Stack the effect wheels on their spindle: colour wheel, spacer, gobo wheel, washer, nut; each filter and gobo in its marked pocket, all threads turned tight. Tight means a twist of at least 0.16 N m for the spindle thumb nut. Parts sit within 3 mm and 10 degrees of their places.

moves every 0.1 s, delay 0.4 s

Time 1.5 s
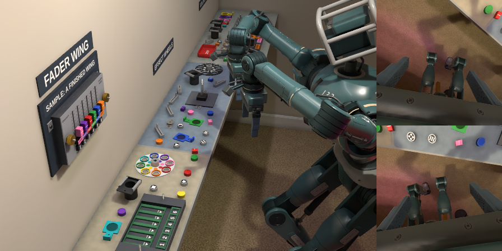C532 R537714648500600500486500599110e561672717 L542707573500600500486500599110e585664512

hold
B501499499
B504495495
B509489489
B514483483
B518477478
B521473474
B523469470
B526466467
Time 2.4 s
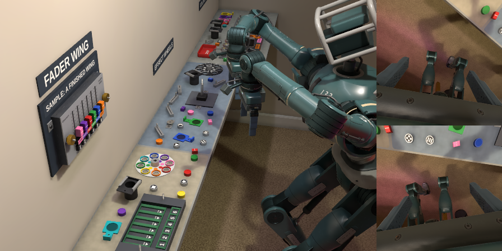C532 R535714651499600500488500599110e561672720 L539707576500600501487499599110e581664515

B528463464
B529462462
B530461462
B529462463
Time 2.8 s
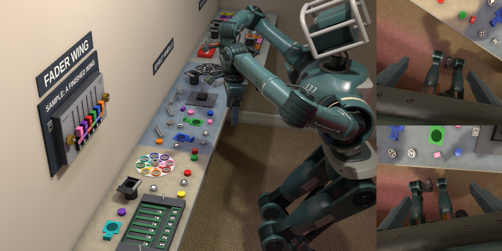C532 R527714670499600500496500600110e558672740 L525707595500600501495499600110e559664534

B529463463
B527465465
B525467467
B522470471
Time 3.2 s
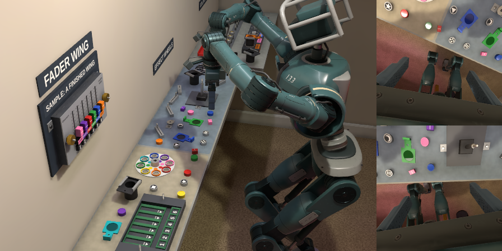C532 R521714693500600500506500600110e558672757 L511707619500600500505500600110e541664551

B520475475
B516480480
B512485485
B507491491
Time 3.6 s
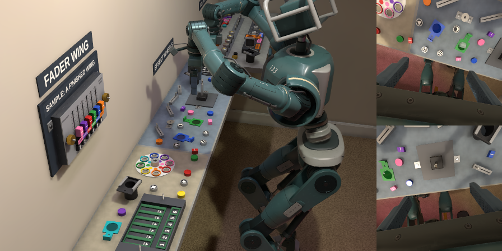C532 R516714718500600500516500599110e559672778 L498707645500600500515500599110e522664575

B503496496
hold
hold
hold
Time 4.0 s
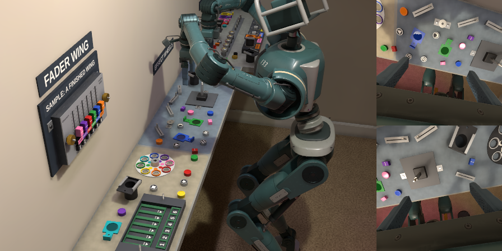C532 R514714735500600500522500597110e562672791 L492707663500600500522500598110e510664591

hold
R502502509 L498500496500497500460
R506504519 L497500491500493500460
R510508533500501500500 L494500485500489500460
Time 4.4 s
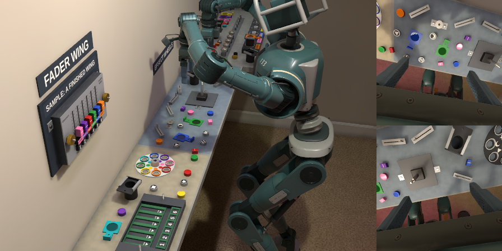C532 R514714735500600500523500597110e562672792 L492707664500600500522500598110e510664592

R513510544 L492500480500485500460
R514512550 L491500476500482500460
R515512552500501500500e539521519 L491500475500481500461
R515512550e538519515 L490500475500481500500
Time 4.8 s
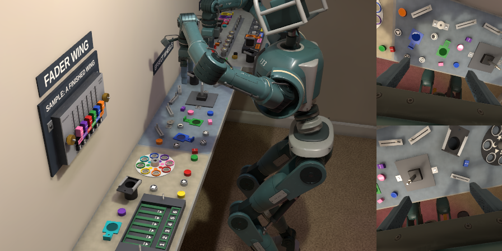C532 R516715741499600500523500597110e567675796 L491707661500600500516500599097e511664589

R514510547500501500500 L490500474500481500500
R511509536 L490500474500481500500
R506506524 L490500475500482500500
R503502512 L490500475500482500500e510502487
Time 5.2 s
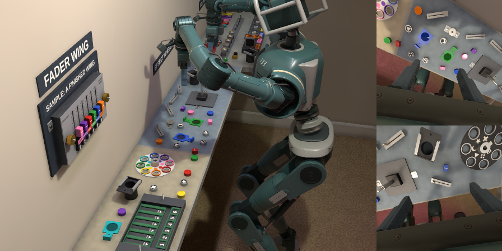C532 R522720761499600500524500597110e583685804 L487707652500600501490499600070e514666581

R501500504 L490500475499481500500
L491499475499481500500
L490500475500481500500
L490500475500482500500
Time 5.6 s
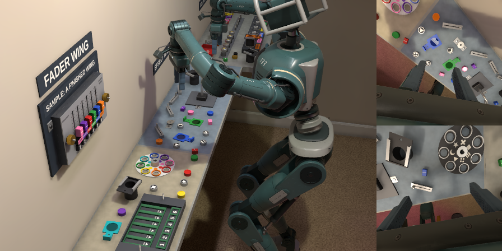C532 R526723775500600499525501597110e591690806 L483707641500600501464499593044e518668575

L490500475500482500500
L490499475500481500500
L490500475500481500500
L491500475500482500500
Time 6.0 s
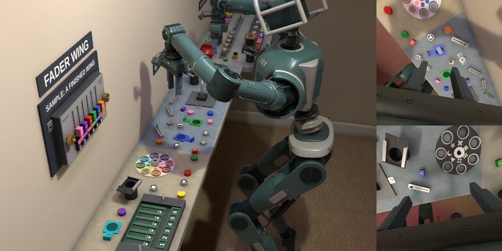C532 R526723775500600500525500597110e591690806 L479707630500600501440500580044e521670570

L491500474500481500500e508501492
L490500474500481500500e507501493
L490499475499481501500
L490500475499482500500
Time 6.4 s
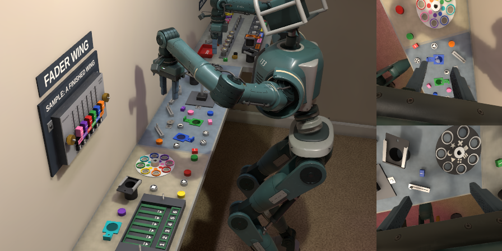C532 R526723775500600500525500597110e591690806 L475707620500600501421500561044e523673566

L490500476500482500500
L491501477500481500500
L492502479500481500500
L493504482500482500500
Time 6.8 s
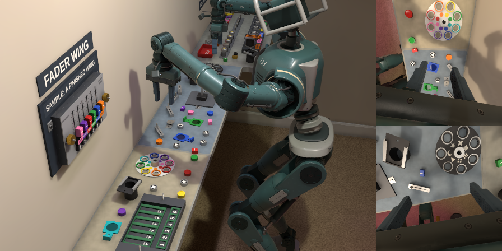C532 R526723775500600500525500597110e591690806 L471707609500600500407500537044e526674563

L494508485500483500500
L494523485500488500500
L493538484
L495549489e505517490
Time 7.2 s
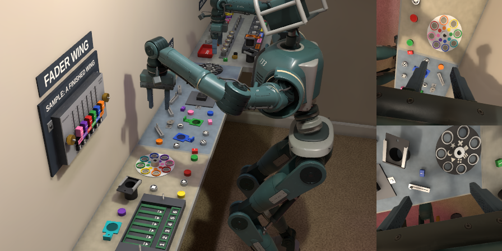C532 R526723775500600500525500597110e591690806 L467707601500600500401500514044e527675561

L498553496e505516491
L500552500e503516493
L500549500e501515495
L500537500
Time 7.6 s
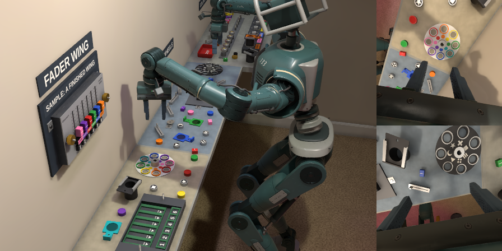C532 R526723775500600500525500597110e591690806 L465716594500600501400500497044e528680559

L500524501
L500511501
hold
hold
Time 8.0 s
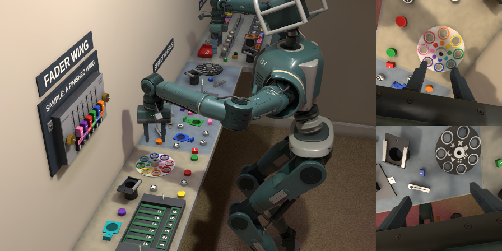C532 R526723775500600500525500597110e591690806 L464740593500600500400500497044e529687555

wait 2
L498506500500499500500
L497514499
L497523499
L497528500
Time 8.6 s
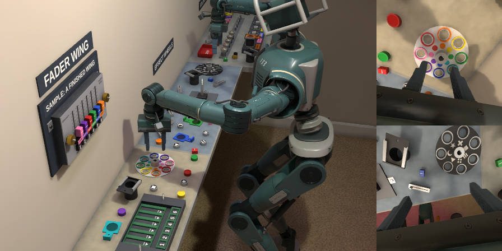C532 R526723775500600500525500597110e591690806 L464744593500600500400500497044e529688555

L498527500
L499521500
L500515500
L500511500
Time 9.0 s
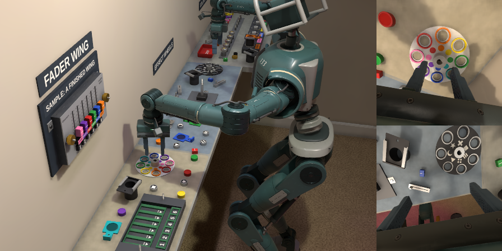C532 R526723775500600500525500597110e591690806 L463752593500600500400500497044e528690556

hold
L500502500
hold
L500500500500500500475
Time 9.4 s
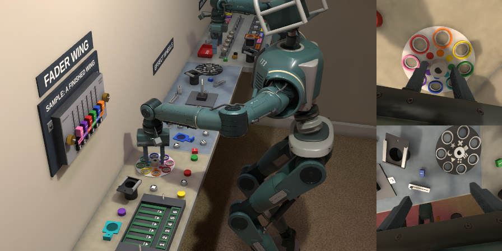C532 R526723775500600500525500597110e591690806 L463759593500600500400500497044e527692556

hold
hold
hold
hold
hold
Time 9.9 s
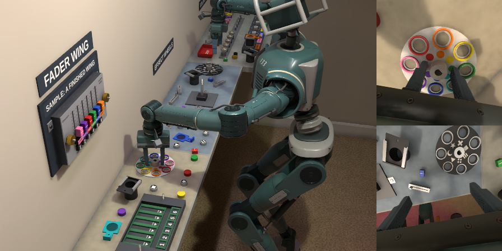C532 R526723775500600500525500597110e591690806 L463760593500600500400500497042e527692556

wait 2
L500490500
L500479500
L500463501
L501452501
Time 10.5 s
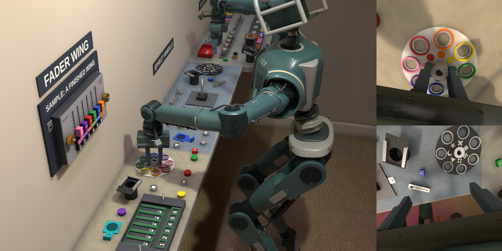C532 R526723775500600500525500597110e591690806 L463760593500600500400500497029e527692556

L502446506
L503449512500501500500
L503464516500508500500
L503481517500515500500
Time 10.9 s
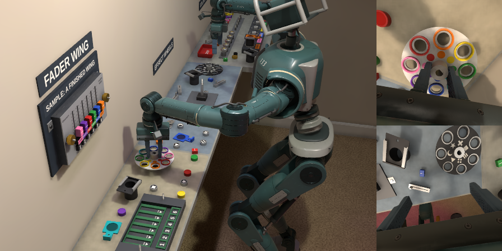C532 R526723775500600500525500597110e591690806 L463749593500600500400500497029e528691556

L504493519499519500500
L504497522500519500500
L505499525500519500500
L505499527500519500500
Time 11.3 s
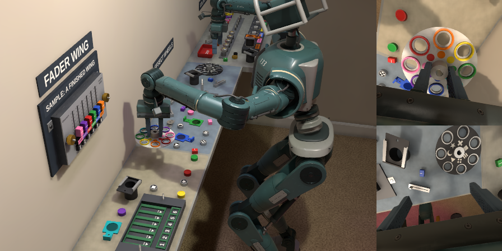C532 R526723775500600500525500597110e591690806 L464731599500600500400500507029e526685558

L506499528500519500500
L506500529500520500500
L506500528500520500500e491492511
L505500528500520500500e490491513
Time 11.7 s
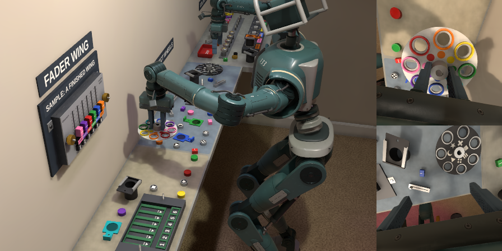C532 R526723775500600500525500597110e591690806 L466730609500600500406500534029e523683561

L505499528500519500500
L506500528500519500500
L506500528501519500500
L505499528501519500500
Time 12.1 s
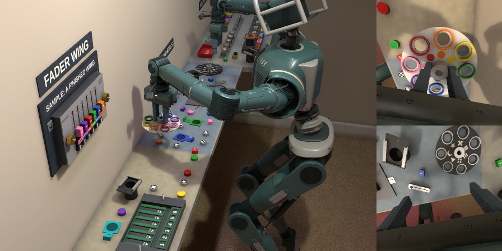C532 R526723775500600500525500597110e591690806 L468730621500600500420500560029e519680566

L505499528500519500500
L506500528500519500500
L506499528500520500500e490494517
L505499528500520500500e490493519
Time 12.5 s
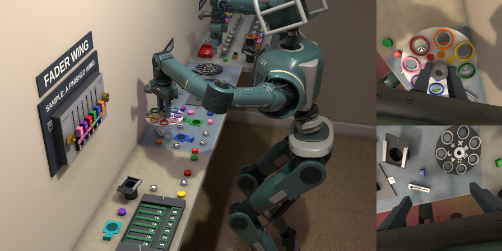C532 R526723775500600500525500597110e591690806 L471730631500600500437500577029e516679570

L505500528500519500500
L505500528500519500500
L506499528500519500500
L506499528500519500500
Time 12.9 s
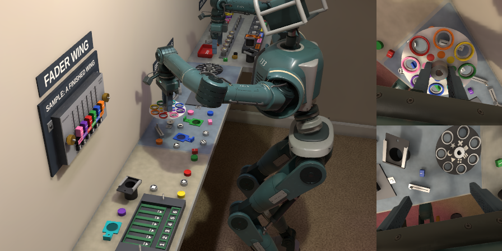C532 R526723775500600500525500597110e591690806 L473730645500600500464500593029e510677579

L506500528500520500500
L505500528500520500500
L505499528500519500500
L505499528500519500500e493496523
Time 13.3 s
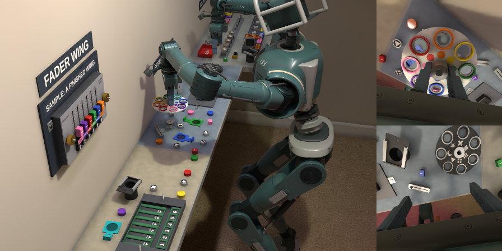C532 R526723775500600500525500597110e591690806 L475730655500600500488500599029e507676585

L505500528500519500500
L505500528500520500500
L506500528501519500500
L506499528501519500500
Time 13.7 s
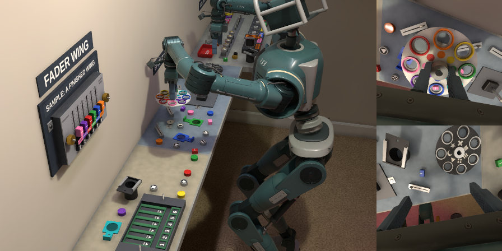C532 R526723775500600500525500597110e591690806 L478730668500600500520500598029e502675597

L505499528500519500500
L505499528500520501500
L505500528500520501500
L506500528500519500500e499500526
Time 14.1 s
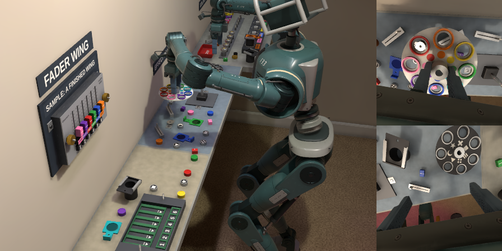C532 R526723775500600500525500597110e591690806 L480730680501600500546499589029e500676607

L506500528500519500500e500500527
L505499528500519500500e501501527
L505499527500519500500e501502526
L505499525500518500500
